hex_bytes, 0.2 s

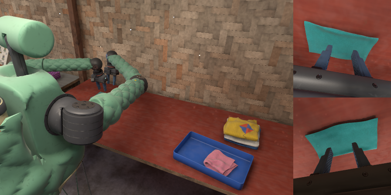R -276 737 1543, -8 99 -15, 88 0 -48, 46. L -329 738 1446, 8 98 15, -87 0 49, 46. Base. Camera 1644, 0 49 87, 100 0 0

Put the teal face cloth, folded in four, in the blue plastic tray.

7EC7FF8598008008009577F48028597FC8027E494F800800800
